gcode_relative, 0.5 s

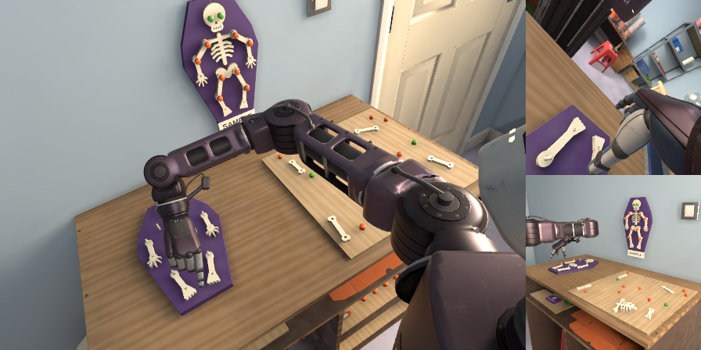R 468 -214 91, 11 16 -98, -52 85 8, 60, tips 12 -10 103, 13 89 104, 5 37 62, -8 34 55, -18 32 50. Base. Camera 218 84 640, 17 -70 -69, -99 -11 -13

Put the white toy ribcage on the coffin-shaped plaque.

G91 G1 X-25.2 Y34.4 Z-12.3 A-2.1 B-4.0 C20.1 S60.4
